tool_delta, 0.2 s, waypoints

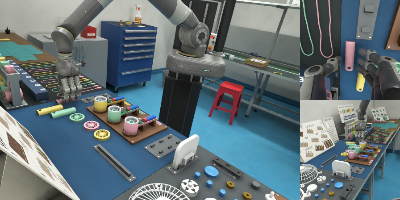R -350 461 960, 0 100 1, 72 1 -69, 46, tips 0 -36 176, 30 34 178, 0 34 178, -30 34 178. Base. Camera 502, 5 42 91, 99 -12 0

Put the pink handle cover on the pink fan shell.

R500500516500500500499t500500500i500500500m500500500r500500500 B500500500
